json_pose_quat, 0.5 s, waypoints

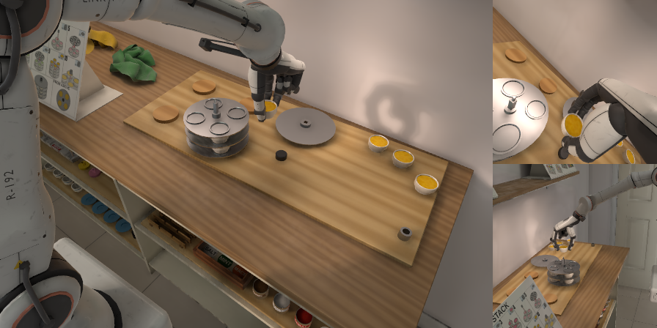R 688 6 1005, 1 -1 -100, 98 17 1, 46, tips 21 33 176, 34 99 178, 9 100 177, -14 61 80, -31 59 72. Base. Camera 55 -348 1514, 60 39 -70, 55 -83 1
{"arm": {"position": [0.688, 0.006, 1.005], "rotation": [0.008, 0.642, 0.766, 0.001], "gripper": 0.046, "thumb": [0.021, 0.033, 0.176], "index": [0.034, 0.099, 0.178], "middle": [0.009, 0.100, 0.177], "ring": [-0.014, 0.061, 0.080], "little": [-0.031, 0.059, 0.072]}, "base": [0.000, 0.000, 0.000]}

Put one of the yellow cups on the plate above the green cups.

{"arm": {"position": [0.620, 0.142, 1.063], "rotation": [0.003, 0.641, 0.768, -0.001], "gripper": 0.031, "thumb": [0.022, 0.047, 0.174], "index": [0.033, 0.091, 0.176], "middle": [0.009, 0.095, 0.176], "ring": [-0.015, 0.061, 0.080], "little": [-0.030, 0.059, 0.072]}}
